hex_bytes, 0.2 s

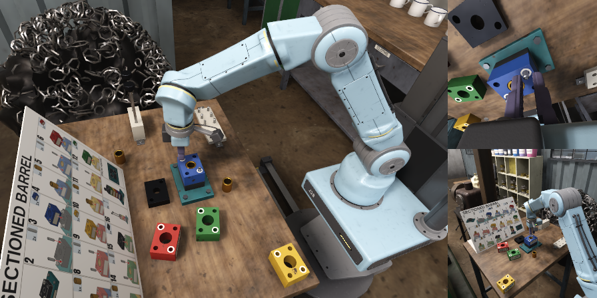R -75 566 524, -1 100 0, -9 0 100, 14. Base. Camera 667, 5 72 70, 100 -7 0

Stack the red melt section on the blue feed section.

8086987CA807804579CFD800800800
